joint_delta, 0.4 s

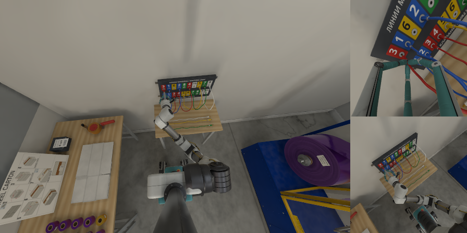R joints 25 -5 -41 108 -26 -78 -145, 681 28 286, 89 4 -45, -45 -2 -90, 5, tips 0 -12 200, 7 0 196, -7 0 196. Torso joints 432. Base. Camera 44 -8 1137, 44 -4 -89, -9 -100 0

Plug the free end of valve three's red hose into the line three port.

R508501504485505509503503t500503499i484495493m517494492 B500500500
